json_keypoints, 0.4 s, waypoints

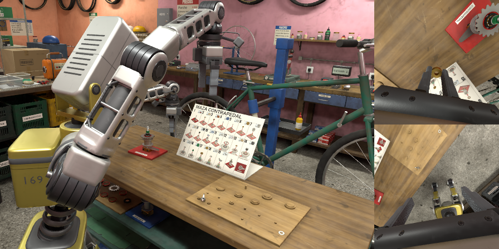R 403 26 497, 0 0 -100, 0 -100 0, 110. L 393 569 183, 0 0 -100, 25 97 0, 23. Base. Camera 153 -822 661, 21 93 -31, 98 -21 3
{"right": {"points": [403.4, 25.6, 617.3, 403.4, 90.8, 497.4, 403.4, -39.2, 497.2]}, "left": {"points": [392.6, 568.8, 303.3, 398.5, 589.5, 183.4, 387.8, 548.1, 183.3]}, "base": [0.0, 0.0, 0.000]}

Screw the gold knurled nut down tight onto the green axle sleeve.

{"right": {"points": [403.3, 25.6, 617.3, 403.4, 90.8, 497.4, 403.4, -39.2, 497.3]}, "left": {"points": [318.8, 668.8, 303.0, 318.1, 679.2, 183.0, 319.0, 659.2, 183.0]}}
